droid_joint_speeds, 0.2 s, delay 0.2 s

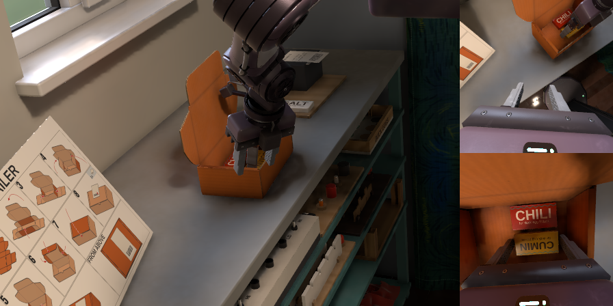R joints 53 17 -92 77 -58 -38 130, 448 -19 18, 19 3 -98, 15 -99 0, 96. L joints 38 88 -85 137 -25 -34 76, 315 227 151, 36 -21 -91, -57 -82 -4, 53. Torso joints 946. Base. Camera -320 1284 774, 49 -76 -44, -87 -48 -14

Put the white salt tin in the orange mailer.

[0.07, 0.09, 0.16, 0.29, -0.35, -0.08, 0.25, 0.13, 0.00, 0.00, 0.00, 0.00, 0.00, 0.00, 0.00, 0.52, 0.000, 0.000, 0.000, 0.00]
